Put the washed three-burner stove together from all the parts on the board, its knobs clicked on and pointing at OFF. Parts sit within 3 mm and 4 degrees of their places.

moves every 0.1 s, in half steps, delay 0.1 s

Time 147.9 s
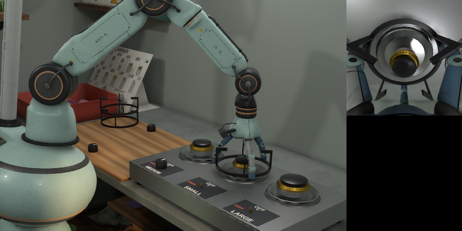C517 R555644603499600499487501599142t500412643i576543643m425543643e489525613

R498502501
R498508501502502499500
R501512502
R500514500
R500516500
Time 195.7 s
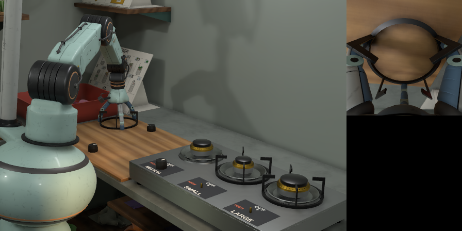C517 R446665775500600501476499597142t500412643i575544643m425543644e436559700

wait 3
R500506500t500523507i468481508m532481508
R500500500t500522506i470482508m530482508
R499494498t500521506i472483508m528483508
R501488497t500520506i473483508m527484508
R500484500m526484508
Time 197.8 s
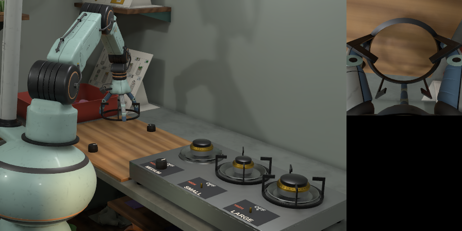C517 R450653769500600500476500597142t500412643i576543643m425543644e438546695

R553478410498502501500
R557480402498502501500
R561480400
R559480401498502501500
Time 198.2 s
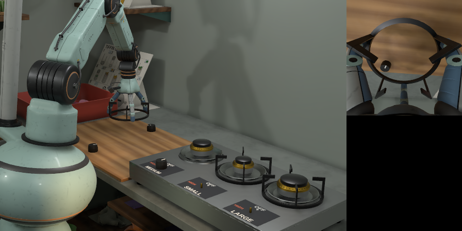C517 R461648751500600501478499597142t500411643i575543643m425542644e444531684

R559480398i476485507m523486507
R559480398499502498500
R561480400499504498500
R561480400
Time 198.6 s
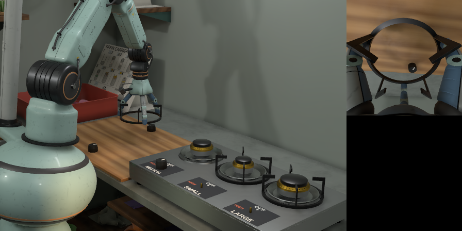C517 R474644728500600501479499598142t500411643i575543643m425542644e450520671

R559480398498502501500
R559480398498502501500
R561480400497502499500
R561480400497502499500t500521507i477484508m522487507
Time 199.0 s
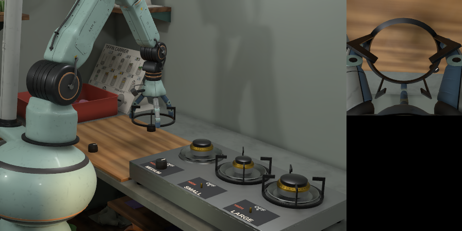C517 R487640706499600501481499598142t500411643i575543643m425542644e455512658

R561480400
R561482400499504498500
R562482399
R562480399498502501500
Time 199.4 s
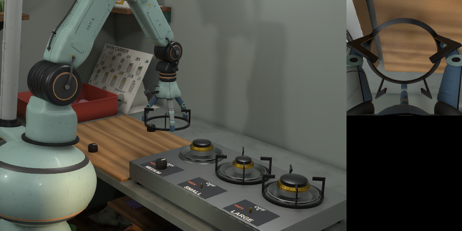C517 R500636684500600501483499598142t500412643i576542644m425543644e458507646

R561482400498502501500
R561484400
R561490400497502499500
R560500402497504499500i475485507m521485507
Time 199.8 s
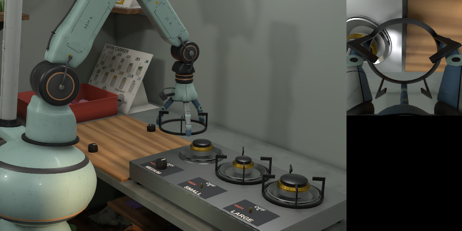C517 R513632661499600501484499599142t500412643i576542643m425543644e461505636

R553520414
R543536431499502498500
R527544458
R511542481
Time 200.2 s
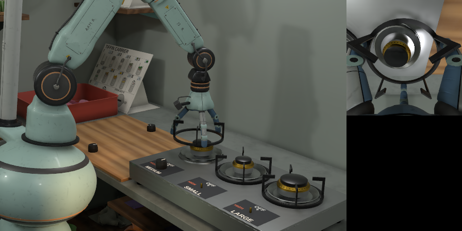C517 R525636642499600500486499599142t500412643i575542644m424542644e469509630

R504530495
R500516500
Ri477485507m522487507
hold
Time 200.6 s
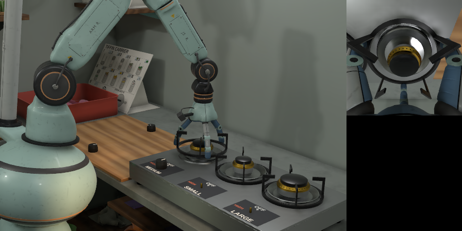C517 R526643640500600500486500599142t500412643i575542644m424542644e474512630

hold
R500500500
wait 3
R499502503
R499508503
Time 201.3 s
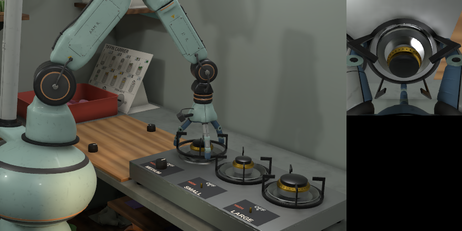C517 R526643640500600500486500599142t500412643i575542644m424542644e474512631

R498512501501498502500
R500516500
R500518500500500500500
R500518500t500516505i483489506m516490506
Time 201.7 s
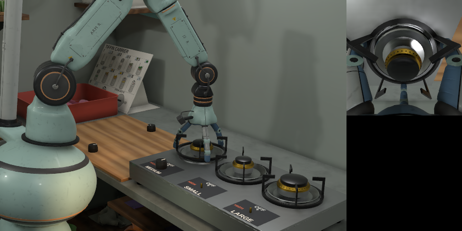C517 R526646640499600500485499599142t500412643i575542644m424542644e476514631

R500512500t500505502i495496502m505497502
R500506500t500499499i501500499m499501499
R500502500t500497498i503501498m497501498
Rt500495497i504502497m496502497
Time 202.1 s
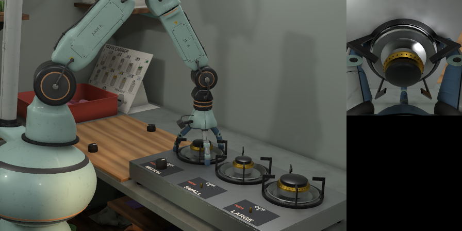C517 R526649640499600500486500599142t500411642i576543643m423543643e477515631

Rt500491493i508506493m493505493
Rt500494496i506504496
Rm497503497
R500498500
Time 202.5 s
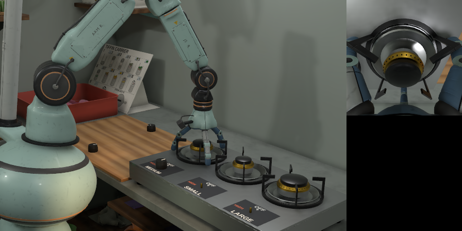C517 R526649640499600500486500599142t500403637i583547638m417547637e477515631

R500490500i500501500
R500478500
R499458503
R495440511
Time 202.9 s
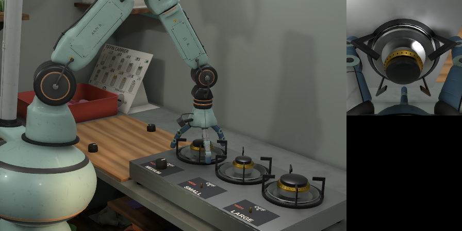C517 R526647640500600500486500599142t500402637i584549637m416548637e476514631

R486432536t500501500
R474436563t500507505i494496505m503499503
R464456591t500512508i489493508m508496507
R456478611t500511507i489493508m509495507
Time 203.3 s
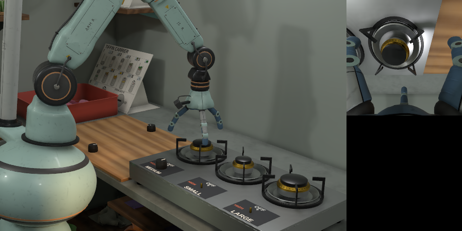C517 R523633648500600500486500599142t500404638i583548638m417548637e466507632

R454500619500500500500t500510505i489494505m510494507
R454512619t500508503i490494503m510494505
R453520618t500506502i491495501m510494503
R453526618t500505500i489494500m509495501
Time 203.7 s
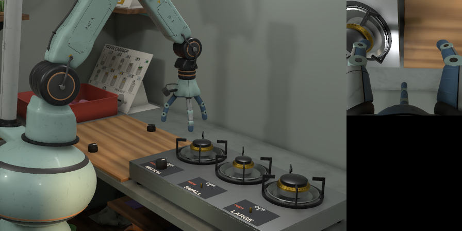C517 R513631673500600499486501599142t500418646i569540646m428542645e461507641

R452528619t500505500i489494500m511494500
R453528618t500507500i490494500m510494500
R453528618t500510500i489494500m510494500
R453528618t500510500i489494500m510494500
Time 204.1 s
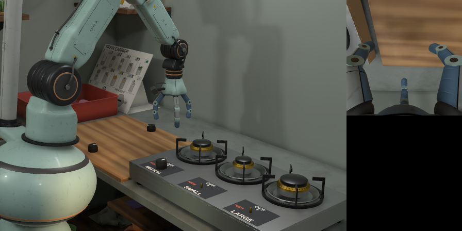C517 R503637699500600499486501599122t500426647i556532646m441534647e460513654

R453528618t500508500i489494500m510494500
R455528616502500499500t500508500i489494500m510494500
R455528616t500508500i490494500m510494500
R454528615t500509500i490494500m510494500
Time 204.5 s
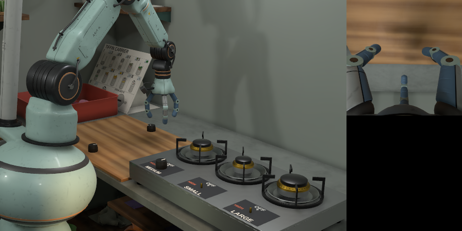C517 R492642724500600499486501599095t500438647i543525646m453527647e458523669

R459526601t500510500i490494500m510494500
R467526584t500510500i491495500m510494500
R477528559t500510500i496497500m510494500
R486530533t500512500i497498500m505498500
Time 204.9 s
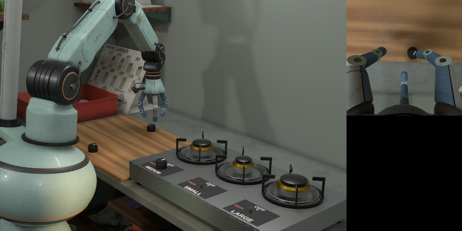C517 R483648747500600499486501599068t500450647i531518647m465520647e455535682

R494524516t500512500m504498500
R499516506i499500500m501500500
Rt500504499i493496498m508495498
Rt500504500i499500500m501499500
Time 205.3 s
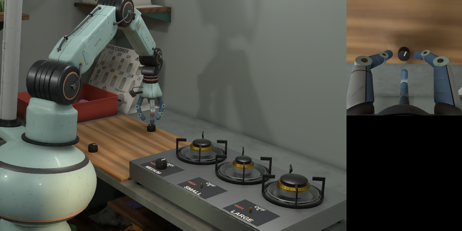C517 R481653752500600500486500599052t500464647i528516647m471517647e454541686

Rt500507498i493496498m507496498
Rt500502500i503501501m498501501
hold
Ri504502501m496502501
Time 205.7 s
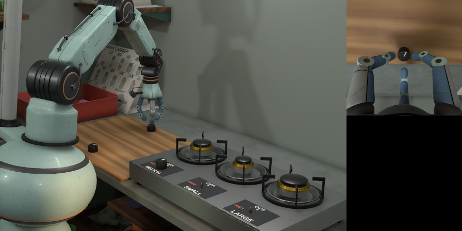C517 R482653751500600500486500599041t500469646i524514645m476514646e454541686

hold
hold
R500512500
R503524501
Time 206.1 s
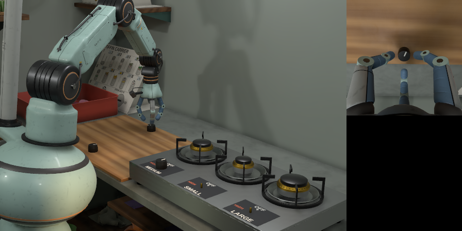C517 R482654751500600500486500599048t500468646i528516646m472516647e454541686

R503530501
R501528502t500503500i497499500m503499500
R500522500t500509498i488493496m513493496
R500516500t500504500i496498500m504498500
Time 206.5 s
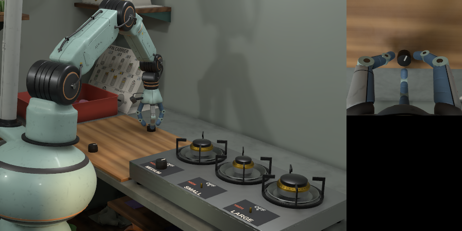C517 R482660752500600500486500599045t500470646i526515646m474515647e455544688

R500508500t500509500i493496500m507496500
R500504500t500513495i485491493m515491493
Rt500530483i465480473m535479473
Rt500540470i455474452m545474451
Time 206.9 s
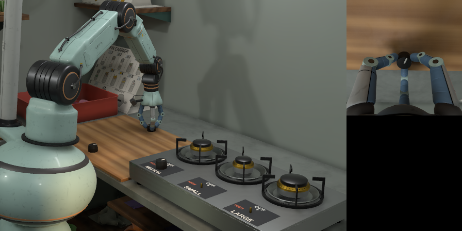C517 R482661752500600500486500599029t500477646i519511645m481511646e456546688

Ri456474454m544474453
Rt500537472i457474455m544474454
Rt500537473
R500494500
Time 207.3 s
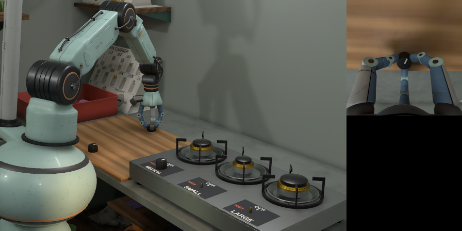C517 R482661752500600500486500599027t500479644i519511644m482512644e456546688

R500484500
R500466500
R501450494500502500500
R504432478500510500500
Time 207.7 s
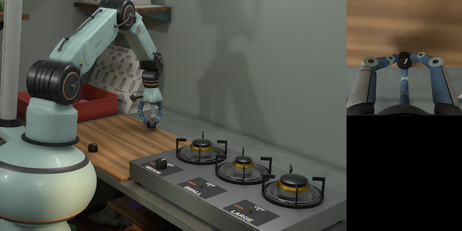C517 R482656751500600500486500599027t500479644i519511644m482512644e455543687

R509420460500518500500
R517422428500532500500
R522434404498544501500
R527450389498552501500
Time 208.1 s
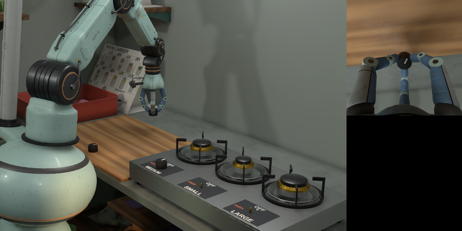C517 R485640740500600501504499600027t500479644i519511644m482512644e454529678

R528464380500556500500
R529474377498556501500
R529480377498556501500
R530486375497558499500
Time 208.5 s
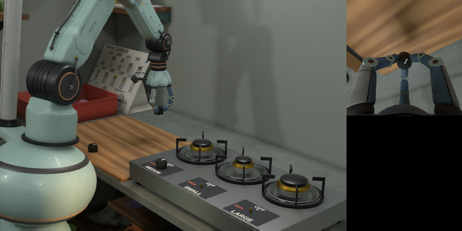C517 R491633713500600501544499590027t500479644i519511644m482512644e454514661

R530488375497558499500
R530488375498558501500
R530488375498558501500
R530488375498556501500
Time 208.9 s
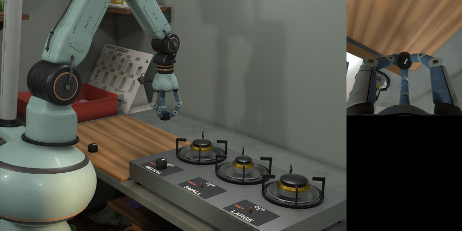C517 R497630686500600501578499562027t500479644i519511644m482512644e454505646

R531486376497556499500
R531486376497558499500
R530488375498558501500
R530488375500558500500
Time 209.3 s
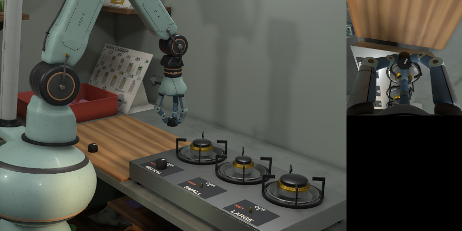C517 R503627659500600501597500524027t500479644i519511644m482512644e452500634

R530488375497558499500
R531488376497558499500
R532488375498556501500t500536474i456475455
R532488375498556501500
